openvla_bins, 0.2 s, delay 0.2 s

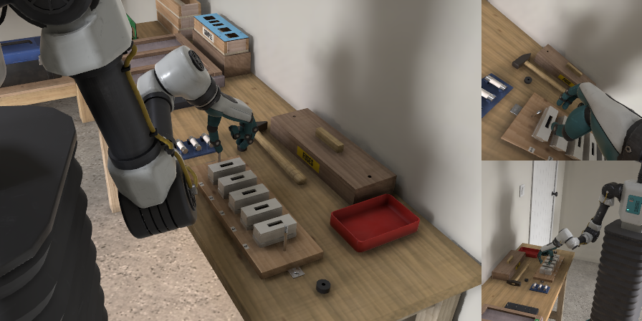R -22 -35 1146, 0 83 55, 89 -25 37, 36, tips 15 21 124, 24 72 126, 6 72 126, -10 40 66, -22 39 59. Base. Camera 1504, 1 -83 -55

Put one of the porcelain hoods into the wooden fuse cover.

128 129 129 128 128 128 98 128 128 128 128 128 128 128 128 128 128 128 128 128 128 128 128 128 128
